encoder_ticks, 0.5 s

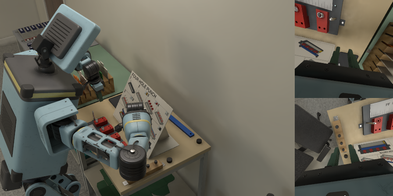R joints 109 73 -93 136 86 -87 64, 338 -297 183, 0 0 -100, 1 100 0, 30. L joints 109 53 -104 132 73 -78 80, 374 210 129, 11 0 -99, 1 100 0, 26. Torso joints 456. Base. Camera -168 -1279 1280, 40 69 -60, 85 -53 -4
3291,2873,986,3599,3029,1060,2780,30,3283,2654,867,3547,2874,1159,2961,26,456,0,0,2048

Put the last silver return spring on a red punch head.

3292,2873,986,3599,3030,1059,2780,30,3293,2616,880,3223,3030,1168,2655,26,455,0,0,2048
